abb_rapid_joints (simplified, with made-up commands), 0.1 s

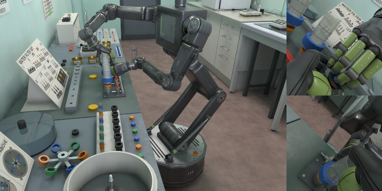R joints 96 31 -111 78 126 -98 -133, 431 -190 888, 0 0 -100, -100 8 0, 52, tips 15 16 124, 21 83 125, 3 82 125, -13 76 121, -27 87 109. L joints 24 -2 -79 94 -53 -71 159, 423 -182 859, 62 -76 -22, -78 -63 0, 29, tips 14 -17 124, 14 -76 125, 6 -45 63, -11 -43 56, -22 -41 51. Torso joints 390. Base. Camera 822 1194 1409, -38 -80 -47, -90 43 1
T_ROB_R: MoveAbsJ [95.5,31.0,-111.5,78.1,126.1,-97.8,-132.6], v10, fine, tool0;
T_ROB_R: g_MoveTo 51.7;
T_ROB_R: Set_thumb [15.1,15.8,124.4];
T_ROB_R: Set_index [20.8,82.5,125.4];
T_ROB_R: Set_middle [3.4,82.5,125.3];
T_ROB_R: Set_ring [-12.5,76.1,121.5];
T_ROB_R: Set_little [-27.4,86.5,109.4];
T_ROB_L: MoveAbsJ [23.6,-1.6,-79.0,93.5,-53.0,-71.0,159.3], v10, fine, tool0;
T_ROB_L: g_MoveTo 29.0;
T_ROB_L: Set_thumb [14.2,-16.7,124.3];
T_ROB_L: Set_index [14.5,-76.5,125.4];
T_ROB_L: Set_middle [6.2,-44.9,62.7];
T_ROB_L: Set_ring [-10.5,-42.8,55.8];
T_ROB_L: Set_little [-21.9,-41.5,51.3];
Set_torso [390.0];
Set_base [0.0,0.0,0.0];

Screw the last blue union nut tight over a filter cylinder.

T_ROB_R: MoveAbsJ [94.7,38.3,-109.8,80.7,131.2,-87.4,-114.2], v300, fine, tool0;
T_ROB_R: g_MoveTo 36.9;
T_ROB_R: Set_thumb [17.3,47.3,116.3];
T_ROB_R: Set_index [20.1,62.8,122.6];
T_ROB_R: Set_middle [3.8,69.8,122.6];
T_ROB_R: Set_ring [-12.6,75.9,121.5];
T_ROB_L: MoveAbsJ [23.7,-1.9,-79.0,93.2,-52.8,-70.9,159.3], v20, fine, tool0;
T_ROB_L: g_MoveTo 13.4;
T_ROB_L: Set_thumb [15.7,-32.5,122.0];
T_ROB_L: Set_index [16.5,-58.2,122.2];
T_ROB_L: Set_middle [6.2,-44.4,63.4];
T_ROB_L: Set_ring [-10.8,-43.1,55.3];
T_ROB_L: Set_little [-21.1,-40.6,52.0];
